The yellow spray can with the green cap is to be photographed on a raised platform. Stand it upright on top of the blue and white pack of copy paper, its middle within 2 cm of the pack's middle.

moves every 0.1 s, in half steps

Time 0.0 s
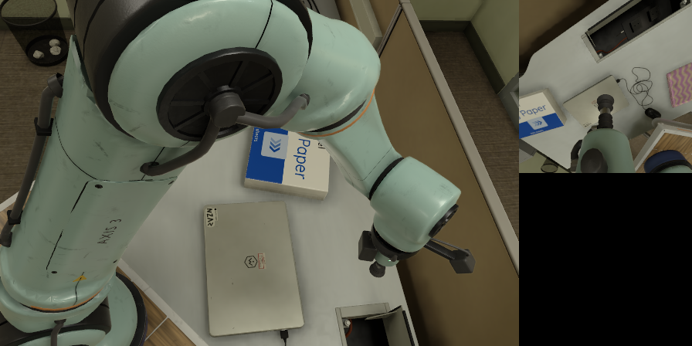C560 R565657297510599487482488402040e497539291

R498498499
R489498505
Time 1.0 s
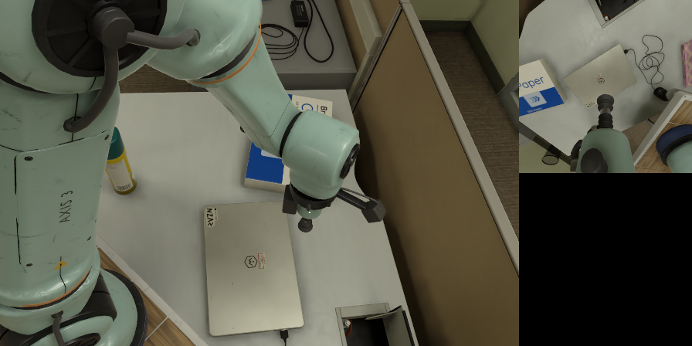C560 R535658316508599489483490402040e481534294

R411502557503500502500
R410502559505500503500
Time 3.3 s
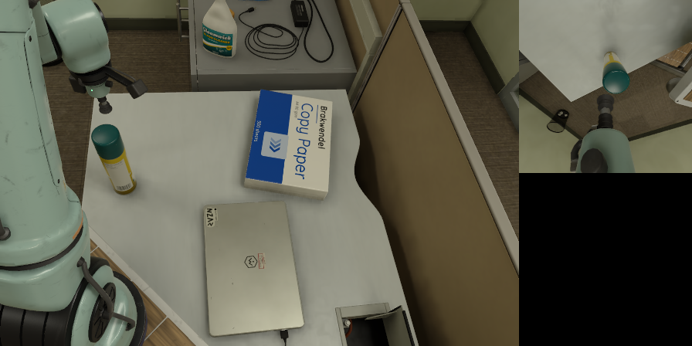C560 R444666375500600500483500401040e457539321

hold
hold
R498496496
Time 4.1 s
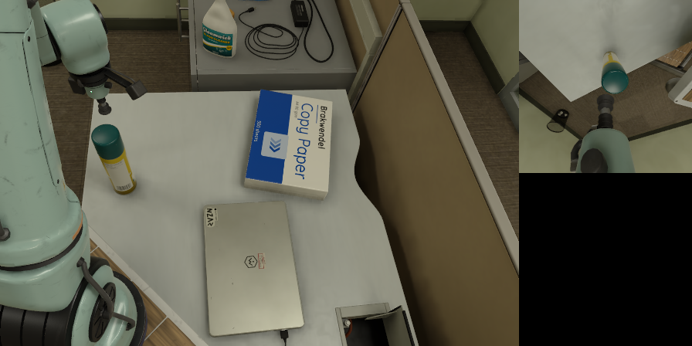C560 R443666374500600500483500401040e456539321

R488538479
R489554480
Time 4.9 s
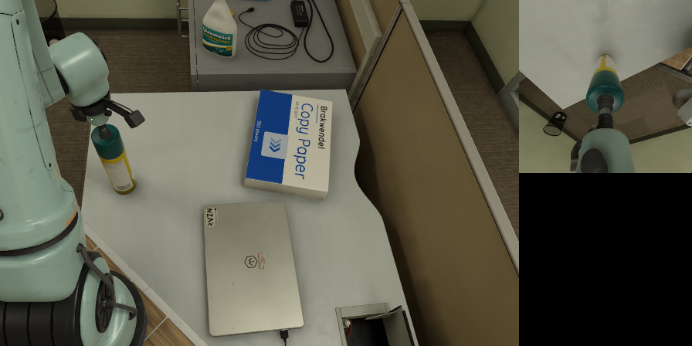C560 R441680370500600500483500401000e449545331

hold
hold
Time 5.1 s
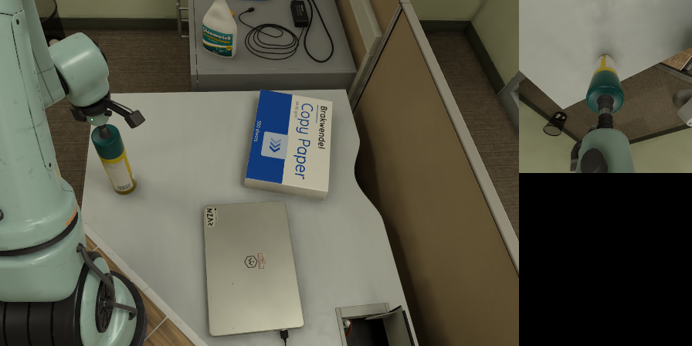C560 R441680370500600500483500401000e449545331

R500498500
R498492499
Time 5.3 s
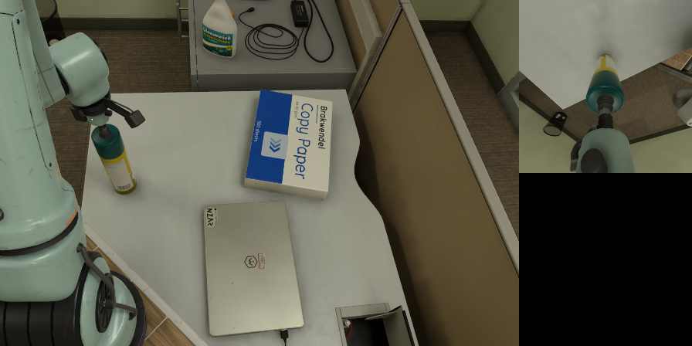C560 R441680370500600500483500401000e450545331

R498478499
R501464498
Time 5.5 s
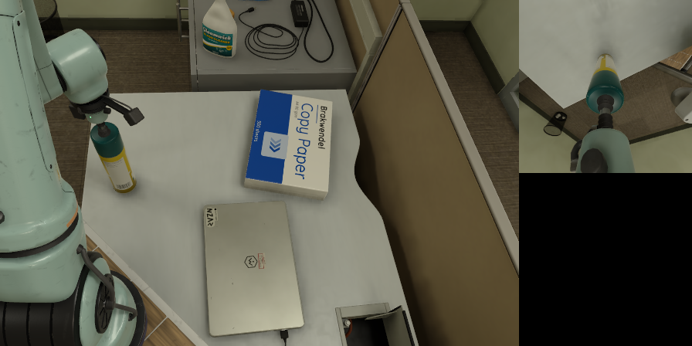C560 R441678370501600500483500401000e450544330

R501454498
R498446499
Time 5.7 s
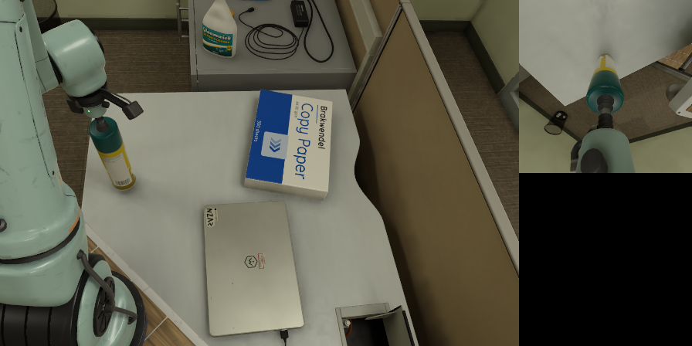C560 R441673370501600500483500401000e453541326

R498454499
R498470499
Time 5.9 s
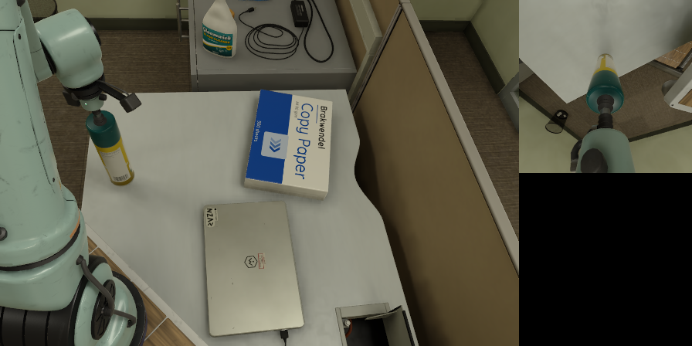C560 R441669370501600500483500401000e454539321

R498486499
hold
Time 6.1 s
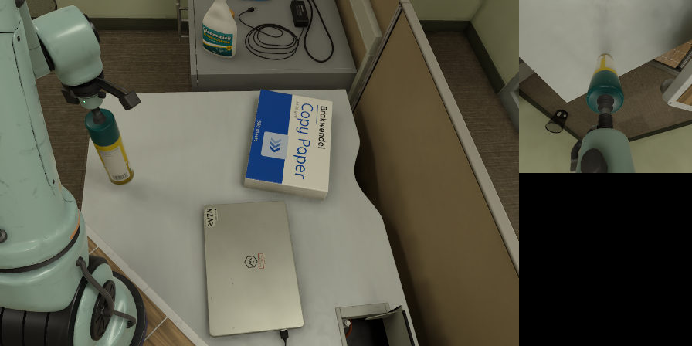C560 R441667370501600500483500401000e455539320

hold
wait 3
R499498502
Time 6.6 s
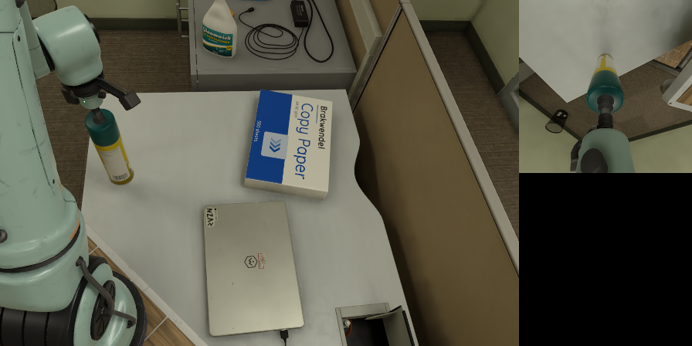C560 R441667370501600500483500401000e455539320

hold
hold
hold
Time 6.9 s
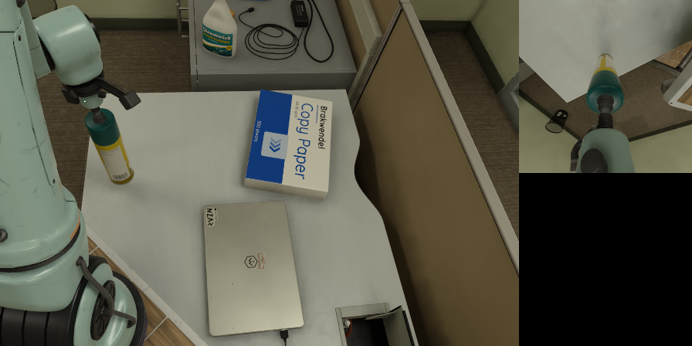C560 R441668370501600500483500401000e455539320

R508488503
R520480507
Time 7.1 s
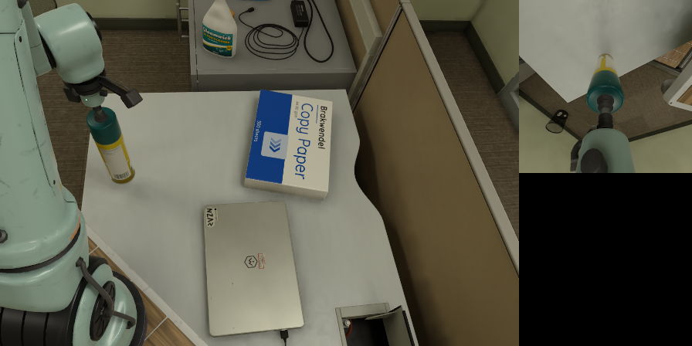C560 R443666371501600500483500401000e455539320

R540472516
R559468524
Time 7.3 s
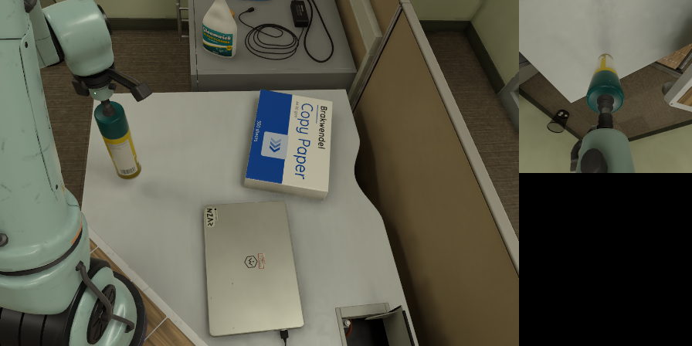C560 R448663373500600500483500401000e457538318

R577470533
R590474539
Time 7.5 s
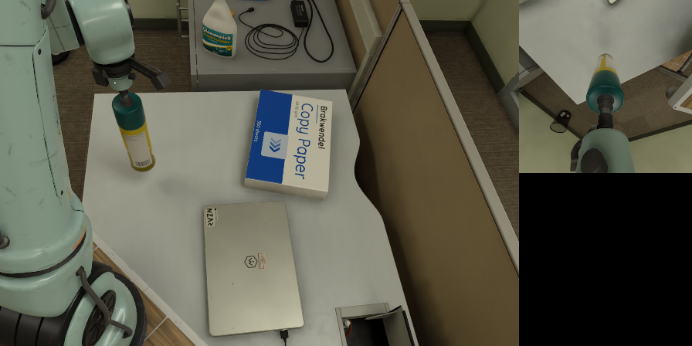C560 R457660378500600500483500401000e461538318

R598478542
R598482542
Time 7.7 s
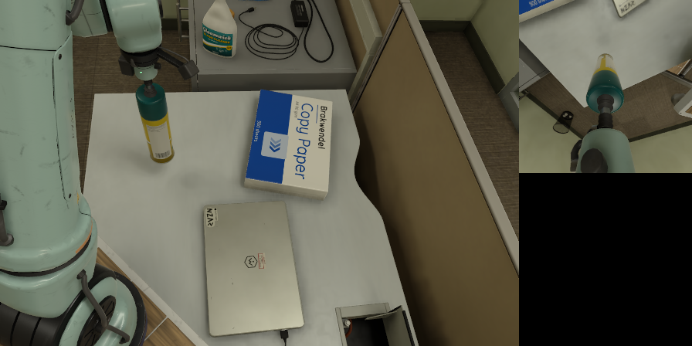C560 R465659382500600500483500401000e466539319

R598484542
R598488542
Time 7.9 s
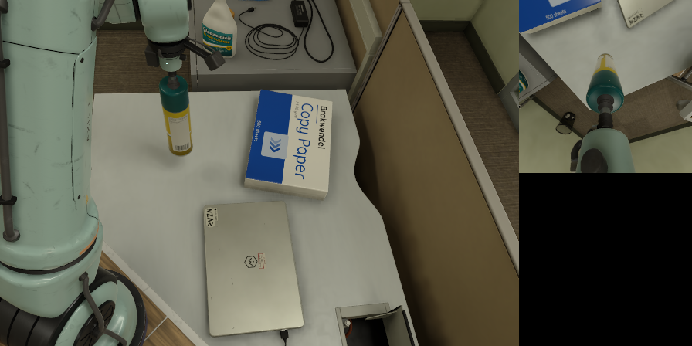C560 R479657388500600500483500401000e471540320

R599490543
R599492543
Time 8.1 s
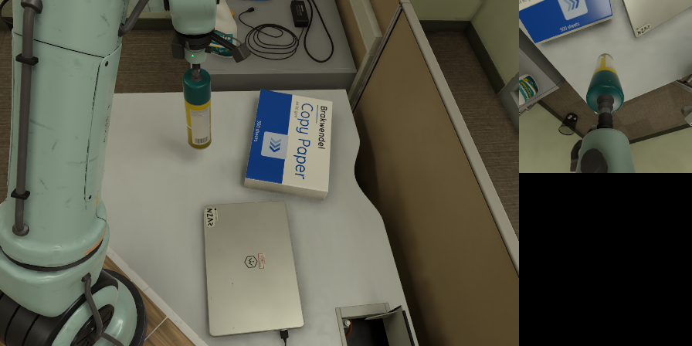C560 R490656393500600500483500401000e477543323

R598492542
R598494542
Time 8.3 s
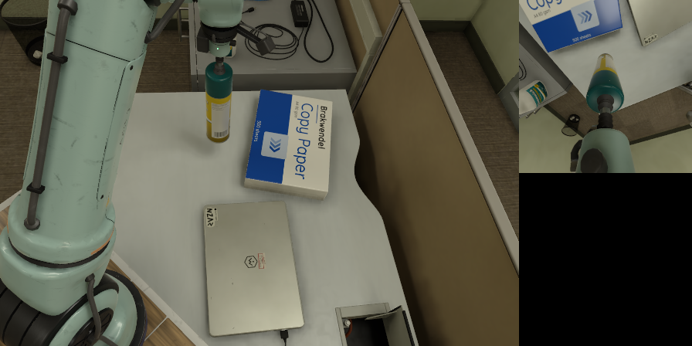C560 R500656398500600500483500401000e482546326

R599496543
R598500542
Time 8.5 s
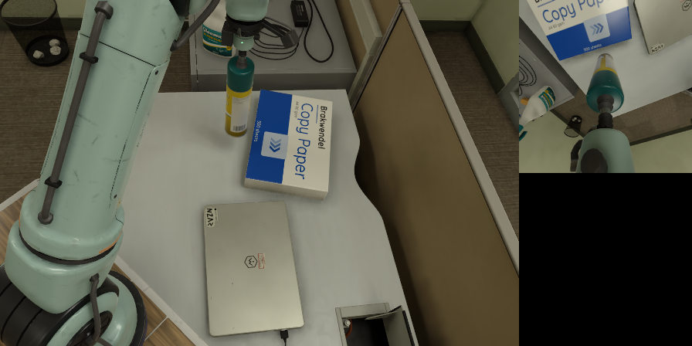C560 R512656403500600500483500401000e488550329

R598500542
R598502542
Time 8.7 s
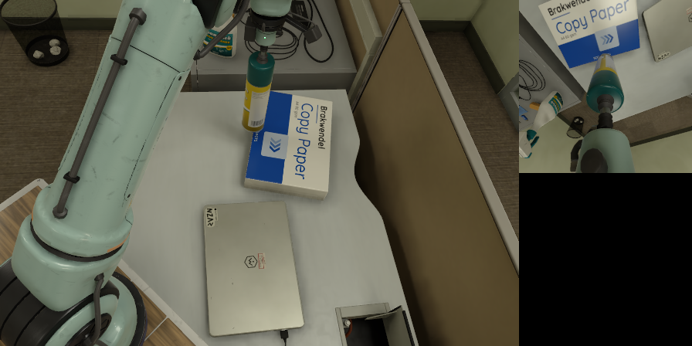C560 R523657408500600500483500401000e494555332

R598504542
R596508541
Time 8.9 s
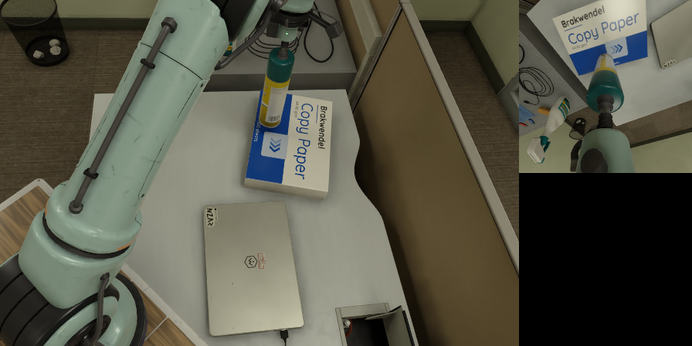C560 R533658413500600500483500401000e500561335

R585510536
R570512530
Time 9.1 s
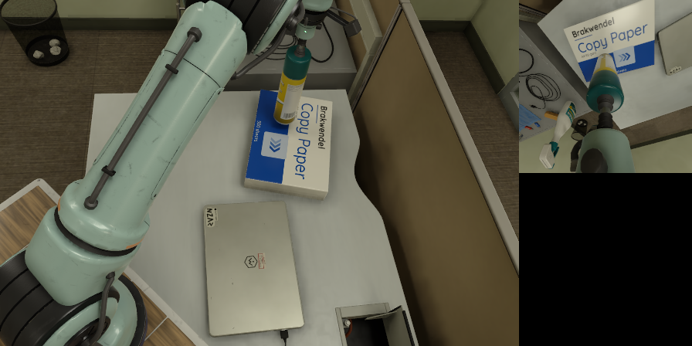C560 R542659418500600500483500401000e505568339

R548510522502500501500
R528506512
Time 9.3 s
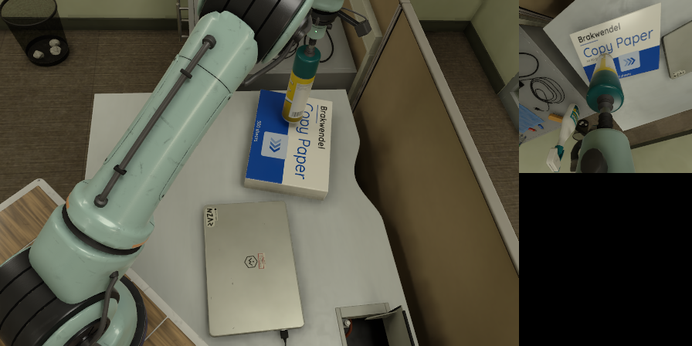C560 R547661420499600500483500401000e509573341

R512502504
R503498500
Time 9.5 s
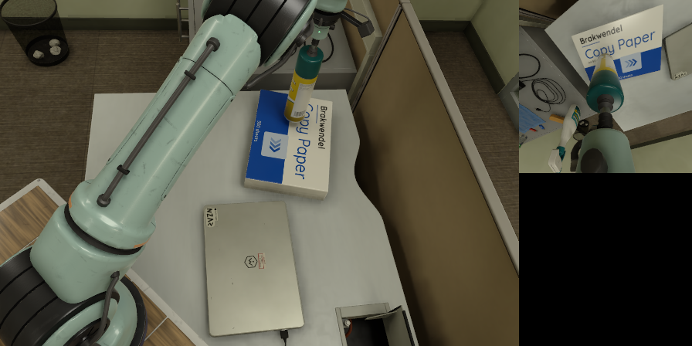C560 R548661420500600500483500401000e510575342

R498496499
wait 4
R497494498
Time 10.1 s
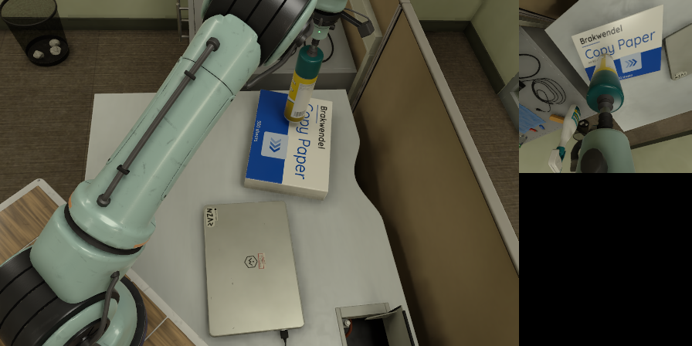C560 R548661420500600500483500401000e510575342

hold
hold
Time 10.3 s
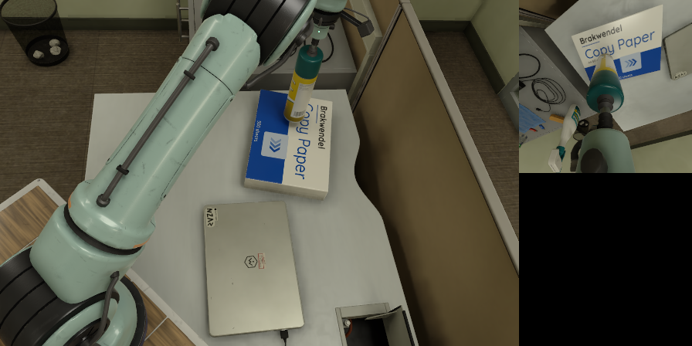C560 R548661420500600500483500401000e509574342

hold
R497496490
R495498479
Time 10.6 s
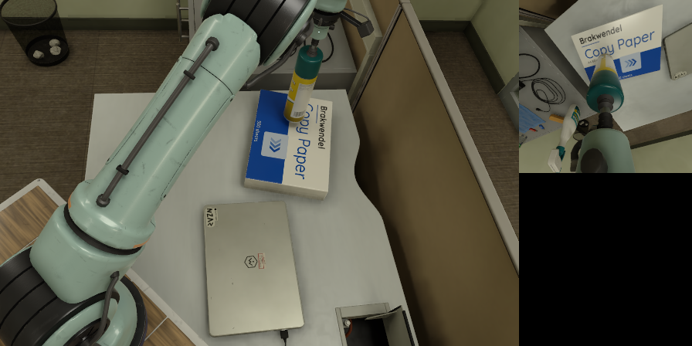C560 R548661420500600500483500401000e509574341

R495500462498500499500
R494504447
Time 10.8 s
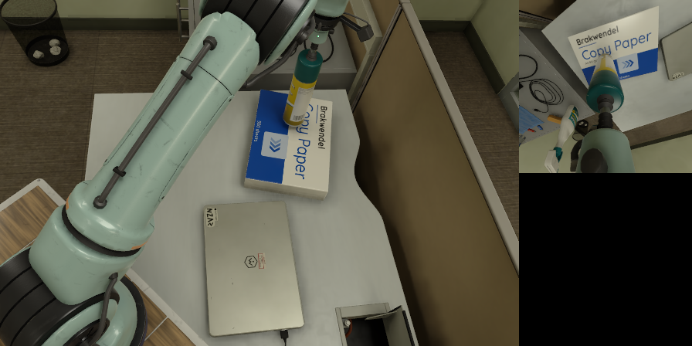C560 R548662416500600500483500401000e509571339

R492510445
R492514453
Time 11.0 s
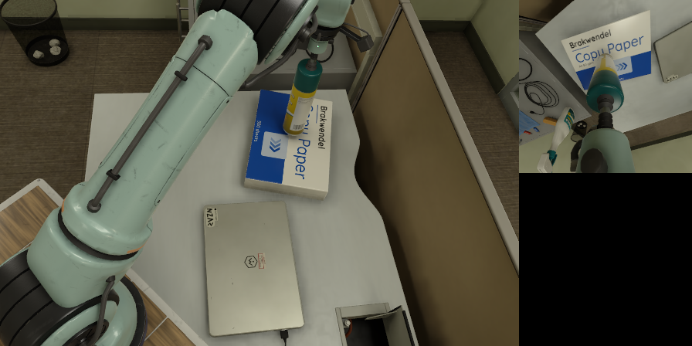C560 R547663410500600500483500401000e509568336

R496514470
R499514487
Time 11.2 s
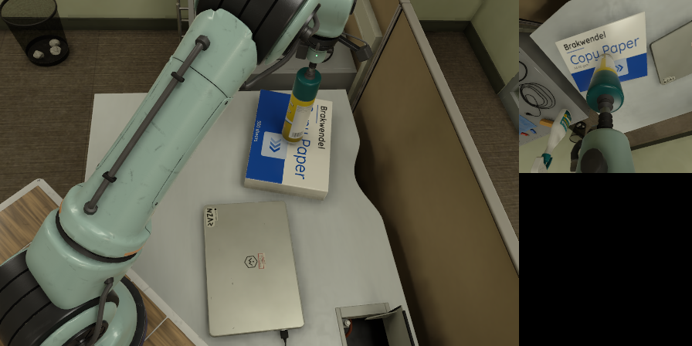C560 R547665406500600500483500401000e509567334

R497512498
R497510500500500500530
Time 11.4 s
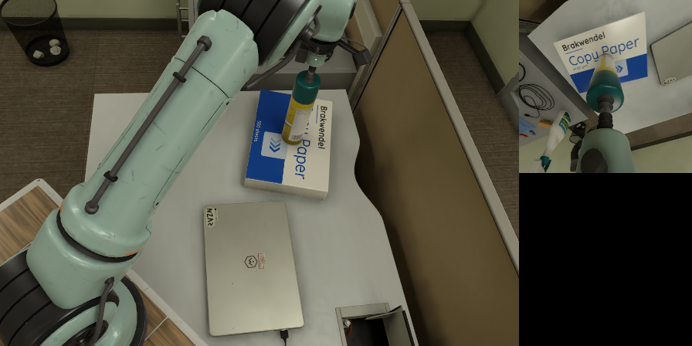C560 R547667406500600500483500401000e509567335

R498506499
hold
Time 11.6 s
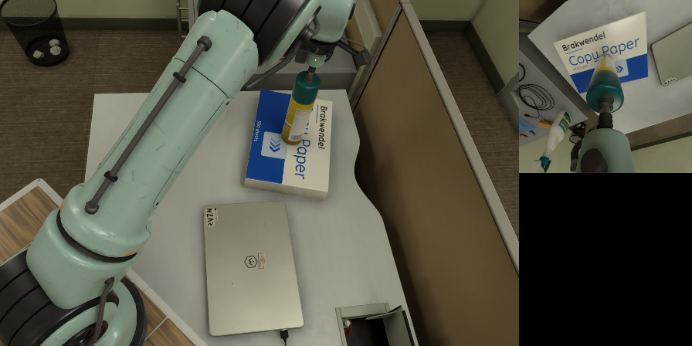C560 R547667406500600500483500401000e509567335

hold
hold
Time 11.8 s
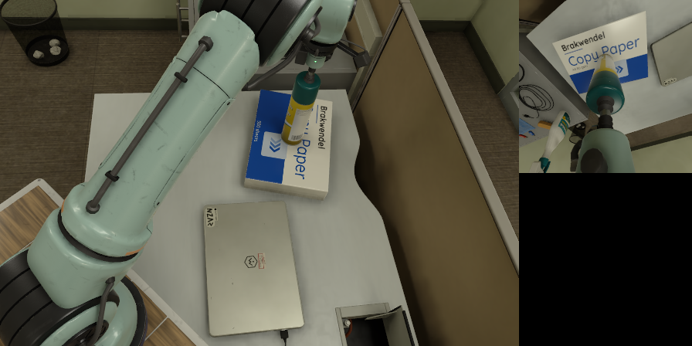C560 R547668406500600500483500401040e510568335

hold
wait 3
R497494500
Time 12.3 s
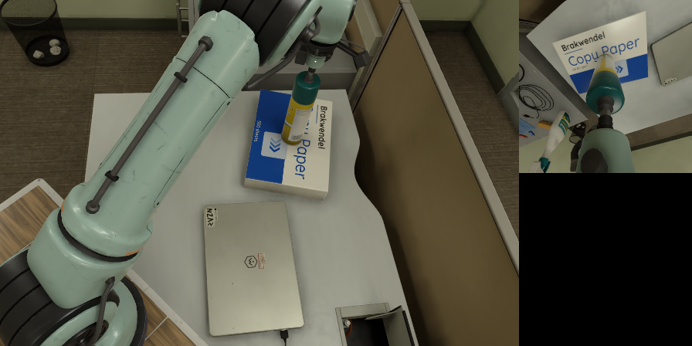C560 R547668406500600500483500401040e509568335

R497486500
R498472499
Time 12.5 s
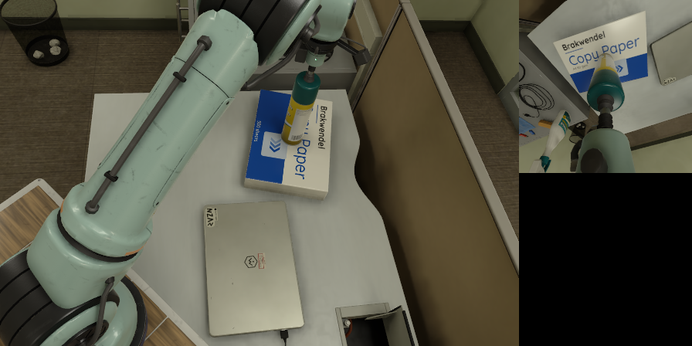C560 R547666406500600500483500401040e509567335

R500456497
R498436499
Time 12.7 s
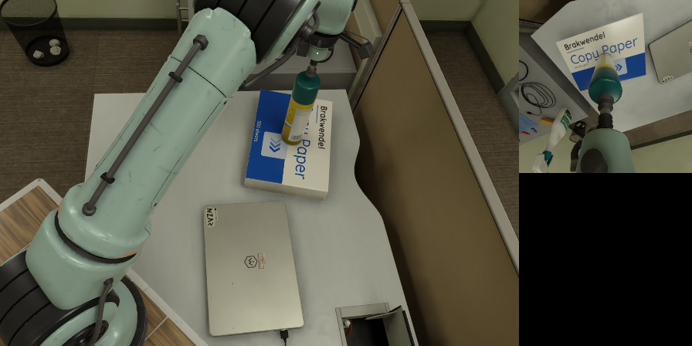C560 R547662406500600500483500401040e508565333

R498426499
R498438499
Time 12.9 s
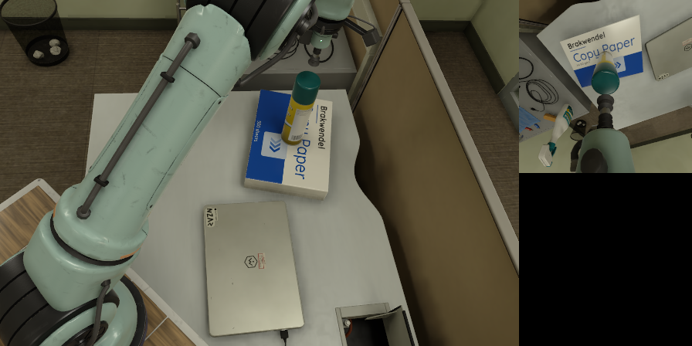C560 R547653406500600500483500401040e507562331

R498458499
R498480499
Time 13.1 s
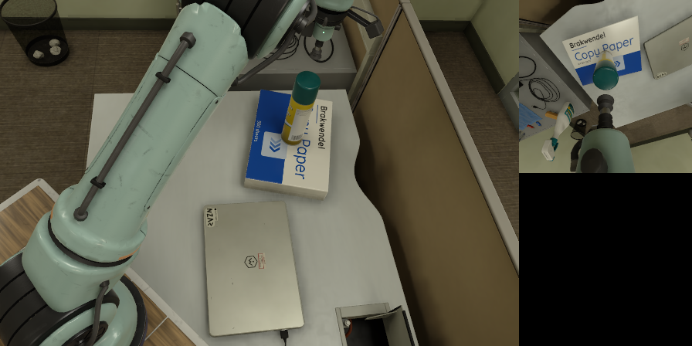C560 R547649406500600500483500401040e506561330

hold
hold
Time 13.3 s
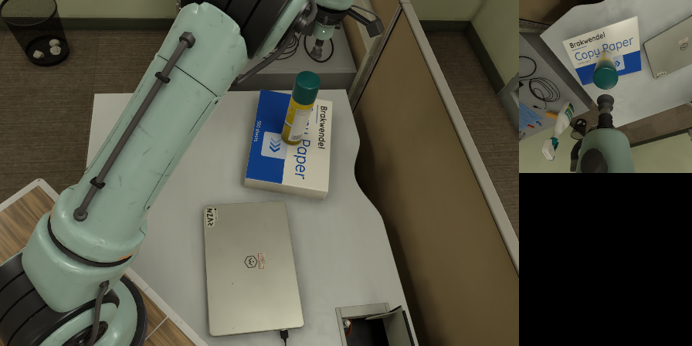C560 R547649406500600500483500401040e506561330

hold
hold
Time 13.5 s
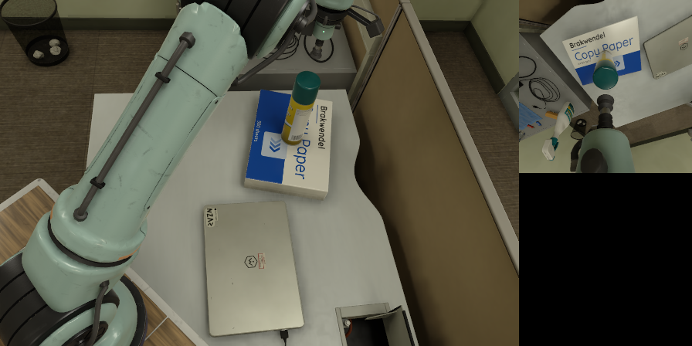C560 R547649406500600500483500401040e506561330

hold
hold
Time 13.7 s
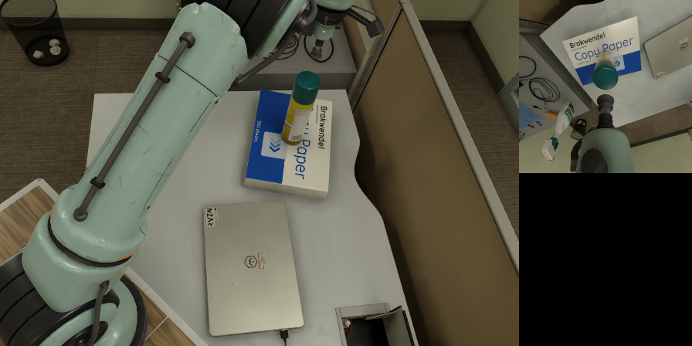C560 R547649406500600500483500401040e506561330

hold
hold
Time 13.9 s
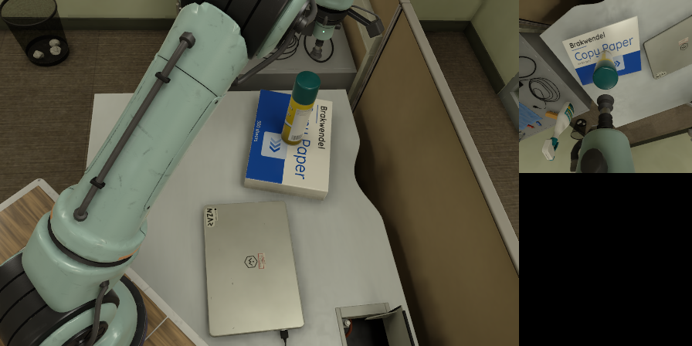C560 R547649406500600500483500401040e506561330

done
